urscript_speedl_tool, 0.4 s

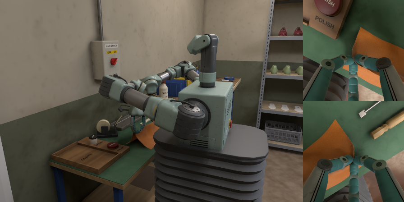R 13 488 1335, 10 99 14, 100 -10 -1, 1, tips 0 -10 146, 6 4 145, -6 5 145. L -93 488 1153, -8 98 -16, -49 10 87, 1, tips 0 11 145, 4 -4 144, -7 -4 144. Base. Camera 571, 0 27 96, 100 1 0

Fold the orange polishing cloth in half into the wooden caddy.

speedl(in_tool([-0.051, -0.021, -0.121, 0.08, -0.07, 0.56]), a=5) # right
rq_move(255) # right
set_thumb([0.000, 0.000, 0.000]) # right
set_index([0.000, 0.000, 0.000]) # right
set_middle([0.000, 0.000, 0.000]) # right
speedl(in_tool([0.118, 0.054, -0.098, -0.17, 0.01, 0.55]), a=5) # left
rq_move(255) # left
set_thumb([0.000, 0.000, 0.000]) # left
set_index([0.000, 0.000, 0.000]) # left
set_middle([0.000, 0.000, 0.000]) # left
set_base([0.000, 0.000, 0.000])
